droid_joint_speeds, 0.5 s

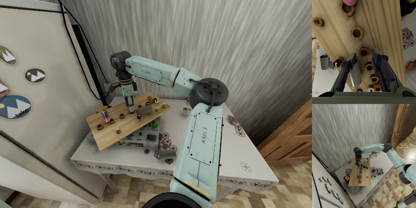R joints 11 110 -79 94 -69 99 -44, 617 321 192, 0 0 -100, 76 65 0, 43. Torso joints 571. Base. Head 20 38. Camera 237 30 564, 74 27 -62, 34 -94 0

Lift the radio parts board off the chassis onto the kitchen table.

[0.01, -0.07, -0.07, 0.07, -0.06, -0.07, 0.03, 0.64, 0.000, 0.000, 0.000, 0.000, 0.00, 0.00]
